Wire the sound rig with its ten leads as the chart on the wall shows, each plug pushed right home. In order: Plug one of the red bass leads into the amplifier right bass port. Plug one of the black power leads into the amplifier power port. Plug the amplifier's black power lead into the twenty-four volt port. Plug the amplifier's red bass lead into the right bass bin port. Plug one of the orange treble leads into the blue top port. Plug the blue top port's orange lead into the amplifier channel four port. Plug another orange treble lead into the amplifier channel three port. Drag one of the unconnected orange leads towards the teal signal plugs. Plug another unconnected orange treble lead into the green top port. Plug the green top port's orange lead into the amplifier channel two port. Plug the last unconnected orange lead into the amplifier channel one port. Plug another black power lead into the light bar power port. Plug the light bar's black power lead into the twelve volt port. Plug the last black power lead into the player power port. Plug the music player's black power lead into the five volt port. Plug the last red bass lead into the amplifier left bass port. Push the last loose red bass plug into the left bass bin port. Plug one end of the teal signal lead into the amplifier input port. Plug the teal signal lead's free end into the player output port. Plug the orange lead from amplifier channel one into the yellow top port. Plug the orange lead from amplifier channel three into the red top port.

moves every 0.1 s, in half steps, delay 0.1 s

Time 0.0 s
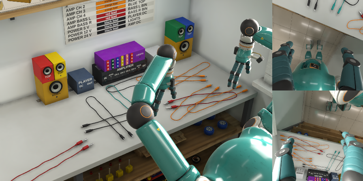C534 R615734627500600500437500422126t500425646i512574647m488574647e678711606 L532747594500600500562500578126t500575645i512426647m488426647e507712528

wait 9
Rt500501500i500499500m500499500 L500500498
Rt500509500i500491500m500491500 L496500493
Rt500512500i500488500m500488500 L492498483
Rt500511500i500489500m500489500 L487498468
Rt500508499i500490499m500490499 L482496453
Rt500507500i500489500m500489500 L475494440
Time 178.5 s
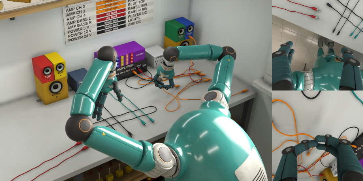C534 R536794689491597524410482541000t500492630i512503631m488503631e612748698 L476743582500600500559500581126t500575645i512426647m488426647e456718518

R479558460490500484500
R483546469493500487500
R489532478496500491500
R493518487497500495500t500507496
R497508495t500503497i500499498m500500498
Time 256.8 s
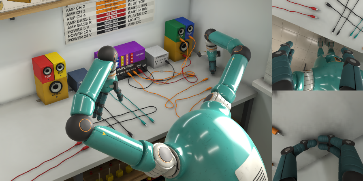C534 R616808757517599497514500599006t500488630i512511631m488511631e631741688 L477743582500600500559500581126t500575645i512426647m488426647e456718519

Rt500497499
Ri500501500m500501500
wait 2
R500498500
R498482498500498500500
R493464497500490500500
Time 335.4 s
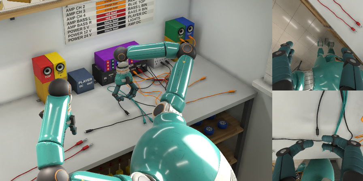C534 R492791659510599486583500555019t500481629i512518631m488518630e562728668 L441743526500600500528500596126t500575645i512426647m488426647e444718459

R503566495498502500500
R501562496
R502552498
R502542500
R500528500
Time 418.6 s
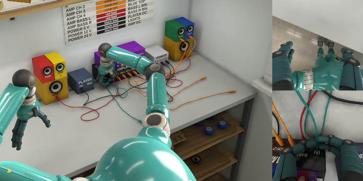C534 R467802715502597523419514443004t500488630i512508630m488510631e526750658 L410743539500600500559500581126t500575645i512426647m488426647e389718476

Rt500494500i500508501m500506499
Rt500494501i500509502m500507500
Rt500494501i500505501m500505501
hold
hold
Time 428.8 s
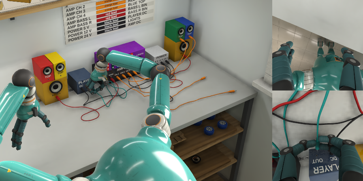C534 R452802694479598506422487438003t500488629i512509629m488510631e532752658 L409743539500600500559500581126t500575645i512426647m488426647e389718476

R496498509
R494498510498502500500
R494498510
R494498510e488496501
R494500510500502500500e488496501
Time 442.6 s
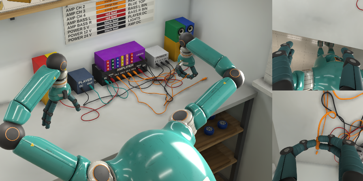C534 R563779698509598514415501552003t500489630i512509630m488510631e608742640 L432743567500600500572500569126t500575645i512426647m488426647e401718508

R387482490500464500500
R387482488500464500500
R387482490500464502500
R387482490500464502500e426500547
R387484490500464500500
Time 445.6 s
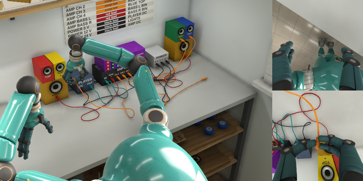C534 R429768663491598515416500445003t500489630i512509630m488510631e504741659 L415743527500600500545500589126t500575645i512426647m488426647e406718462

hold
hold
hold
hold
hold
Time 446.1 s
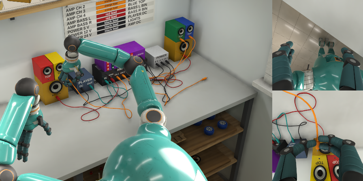C534 R427768662490598515417500444003t500489630i512509630m488510631e501741659 L415743526500600500544500590126t500575645i512426647m488426647e406718460

hold
R498502502
R486510519
R472518539
R466522550
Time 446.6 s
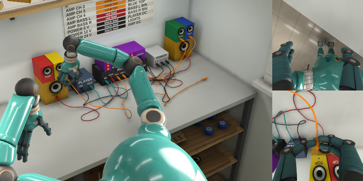C534 R425770664490598515417500444003t500489630i512509630m488510631e500741659 L415743526500600500544500590126t500575645i512426647m488426647e406718460

R467520548
R480512531
Rt500512492i500492495m500488493
Rt500511493i500492496m500489494
Rt500510493i500493496
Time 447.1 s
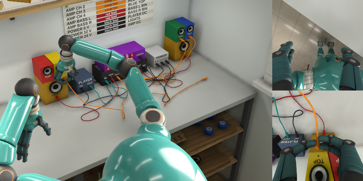C534 R419773672490598515417500444003t500489630i512509630m488510631e495743658 L415743526500600500544500590126t500575645i512426647m488426647e406718460

hold
hold
R498500502
R495498505498498500500
R493498508
R492498510498498500500
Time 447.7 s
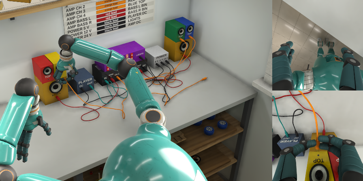C534 R419773673490599514418500443003t500489630i512509630m488510631e494743657 L415743526500600500544500590126t500575645i512426647m488426647e406718460

R492498510500496498500
R494496510
R494498510500498500500
R494498510498498500500
R494500510
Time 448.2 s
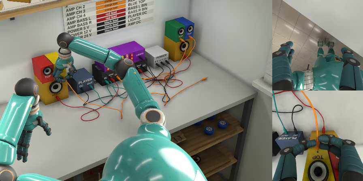C534 R417772676490599512419500441003t500489630i512509630m488510631e491743656 L415743526500600500544500590126t500575645i512426647m488426647e406718460

R493502508500498500500
R495506507
R496504509
R496500509
R493498508t500511493
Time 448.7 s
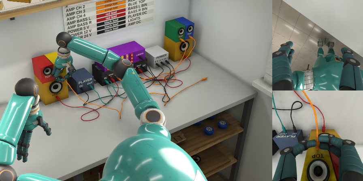C534 R416773678491599512420500440003t500489630i512509630m488510631e489743655 L415743526500600500544500590126t500575645i512426647m488426647e406718460

R494498510t500512492i500491495m500488493
R492500512t500513491i500490495m500487493
R492500512502500502500t500514490i500490494m500486492
R493500514505500503500
R491500516
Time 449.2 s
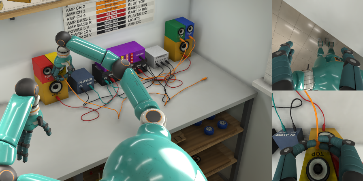C534 R415773679490599513420500440003t500489630i512509630m488510632e488743655 L415743525500600500544500590126t500575645i512426647m488426647e406718460

R490500519503500503500
R489500517505500503500
R490500519
hold
R497504503500500500500
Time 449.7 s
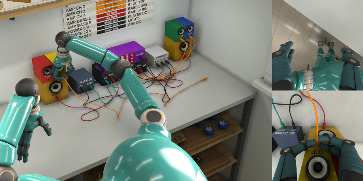C534 R414773680489598515420501439003t500488630i512509630m488510632e487743654 L416743525500600500544500590126t500575645i512426647m488426647e406718460

R499502504
hold
R497500505500502500500
hold
hold
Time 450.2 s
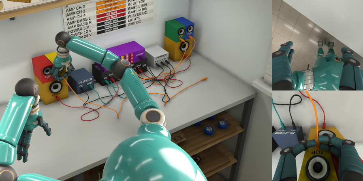C534 R414773680489598515420501440003t500488630i512509630m488510632e488743655 L415743525500600500544500590126t500575645i512426647m488426647e406718460

R495500507
R496500509
hold
R496500509
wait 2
R499500504t500513491i500491495m500488493
R502500502t500506495i500498498m500495496
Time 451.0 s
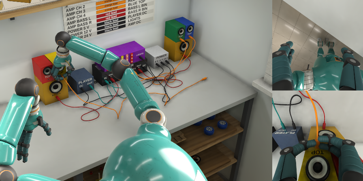C534 R414773680490598515420501440003t500488630i512509630m488510632e487743654 L415743525500600500544500590126t500575645i512426647m488426647e406718460

R502500500t500497498i500505500m500504498
Rt500494500i500508501m500507499
Rt500493500i500508501m500507499
R500500500498500500500i500505501
Rt500498500i500502500m500502500
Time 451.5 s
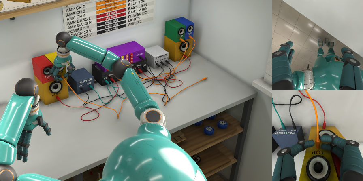C534 R414773680489598515420500440016t500483629i512516630m488516630e488743655 L415743526500600500544500590126t500575645i512426647m488426647e406718460

hold
R500496500t500501500i500499500
R505474493m500499500
R512452481t500499500i500501500m500500501
R531450454t500499500i500501500
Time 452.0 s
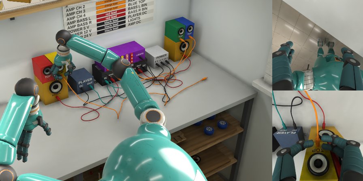C534 R415769679489598514420500440017t500482629i512516631m488517630e488742655 L415743526500600500544500590126t500575645i512426647m488426647e406718460

R546464431m500501500e548480514
R550480428500500498500e556476512
R544490437e545482509
R529496457e526488505
R517500474
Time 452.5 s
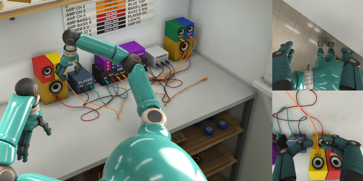C534 R426762663489598515420500440019t500481629i512517631m488518630e500736657 L415743526500600500544500590126t500575645i512426647m488426647e406718460

hold
R502500498
hold
hold
B499498497
B496492489
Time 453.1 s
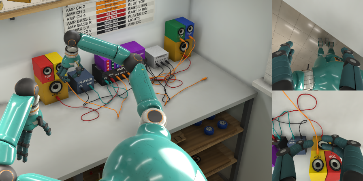C534 R427762661489598514420500440019t500481629i512517631m488518630e501736657 L415743526500600500544500590126t500575645i512426647m488426647e406718460

R502500502 B493484478
B490476469
B488472463
B487471462
B488474466
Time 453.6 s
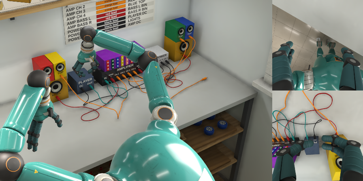C534 R448762675491598515415500447019t500481629i512517631m488518630e521736665 L424743541500600500552500586126t500575645i512426647m488426647e409718476

B491480473
B494488483
hold
hold
hold
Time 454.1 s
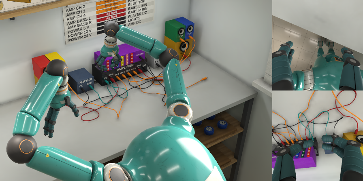C534 R469762687492598516411500455019t500481629i512517631m488518630e541736670 L434743555500600500559500581126t500575645i512426647m488426647e414718492

hold
hold
hold
hold
R527506511500508500500
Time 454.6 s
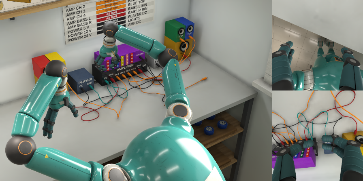C534 R469762686492598516411500455019t500481629i512517631m488518630e541736670 L434743555500600500559500581126t500575645i512426647m488426647e414718491

R560514522500518500500
R589520534500526500500
R605522541500532500500
R611522541498534500500
R611524541498534498500
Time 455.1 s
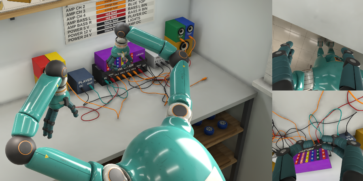C534 R486765693495598517404500472019t500481629i512517631m488518630e557739671 L434743555500600500559500581126t500575645i512426647m488426647e414718491

R611524541500534498500
R609524542500534500500
R610522544500534500500
R610524544500534498500
R609524542500534498500
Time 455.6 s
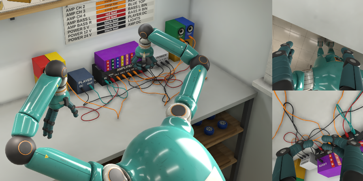C534 R520772706501598518400500507019t500481629i512517631m488518630e584743664 L434743555500600500559500581126t500575645i512426647m488426647e414718491

R609524542500534500500
R612524543500534500500e551510470
R612524543500534500500e543512474
R610522544500534500500
R610522544500534500500
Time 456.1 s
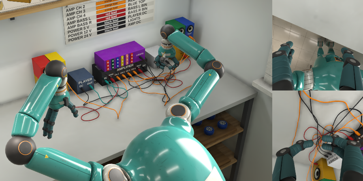C534 R551779718506599516408500538019t500481629i512517631m488518630e597745656 L434743555500600500559500581126t500575645i512426647m488426647e414718491

R612524543500534500500
R610524544500534500500
R610524544500534498500
R607524542502532498500
R594520537502528500500e493506508
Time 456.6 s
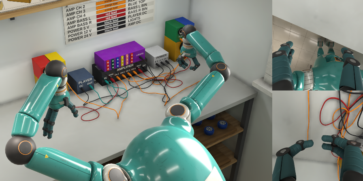C534 R578785729511599512423500563019t500481629i512517631m488518630e600745654 L434743555500600500559500581126t500575645i512426647m488426647e414718491

R576516530502524500500
R550510522502516500500
R529506512500508498500
R511502506500504498500
hold
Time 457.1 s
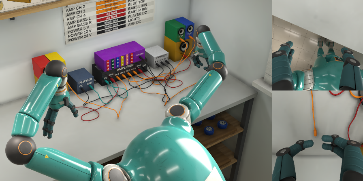C534 R597788736513599511436500577019t500481629i512517631m488518630e597746656 L434743555500600500559500581126t500575645i512426647m488426647e414718492

hold
hold
R506528499500502500500
R509556496500504502500
R511564495500506502500
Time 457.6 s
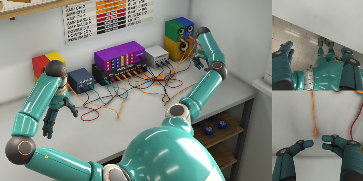C534 R598794735514599510438500578019t500481629i512517631m488518630e599746655 L434743555500600500559500581126t500575645i512426647m488426647e414718492

R509562496502506502500
R505554497
R502542500
R500526500
R498514500
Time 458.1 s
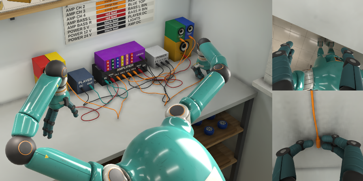C534 R600807735514598511440499580019t500481629i512517631m488518630e601747654 L434743555500600500559500581126t500575645i512426647m488426647e414718492

hold
R500506498
Ri500501502
R500504500498500498500
Rt500499501i500501503
Ri500502503
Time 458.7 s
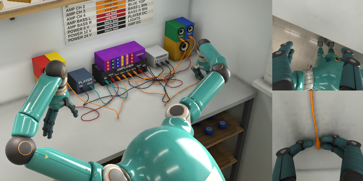C534 R599807735513599511440499580019t500481629i512517629m488518630e600748654 L434743555500600500559500581126t500575645i512426647m488426647e414718492

Rt500504501i500498502m500496500
Ri500496501m500495500
R502502500t500505500
Rt500504500i500496501m500495500
R502500502t500503500i500496501m500495500
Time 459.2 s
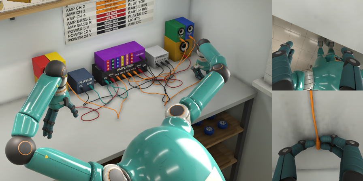C534 R599807735513599511440499580010t500486629i512513629m488513630e600748654 L434743555500600500559500581126t500575645i512426647m488426647e414718492

Rt500503500m500495500
R502502500t500498500i500496501m500501500
Rt500499500i500501501m500499500
R502502500t500505497i500497499m500495497
Rt500511494i500494497m500491495
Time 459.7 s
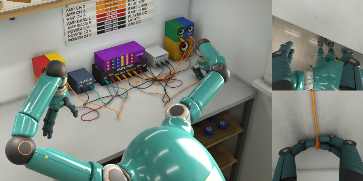C534 R600807735513599511440500580008t500486630i512511630m488511631e600747654 L434743555500600500559500581126t500575645i512426647m488426647e414718492

Rt500514491i500491495m500488493
Ri500490495
R500500500
R500496500t500513492m500488494
R500472500
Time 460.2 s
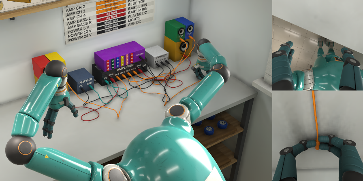C534 R600807735514598510440500580004t500489629i512509629m488510630e600747654 L434743555500600500559500581126t500575645i512426647m488426647e414718492

R497444497i500490495
R484428481500494500500
R465426463500486500500
R448444442502480500500
R435468426500476498500t500513491m500487493
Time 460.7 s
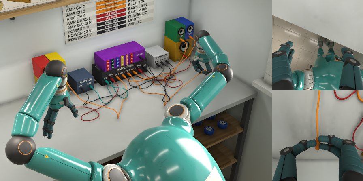C534 R594792730513598512434499576003t500489629i512509630m488510631e603745651 L434743555500600500559500581126t500575645i512426647m488426647e414718492

R427480420498476498500e535504462
R423484421498474500500e528508469
R425484420498474502500e523506473
R427486418498472500500e518504478
R429486417498472500500e513504483
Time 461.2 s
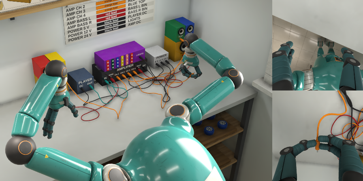C534 R573786706510598516417500555003t500489629i512509630m488510631e613746640 L434743555500600500559500581126t500575645i512426647m488426647e414718492

R429486417498472502500e510504488
R430488415498470500500e505506495
R433488416498470500500e500504502
R441490427496474501500e497504507
R451492443496478501500e496502509
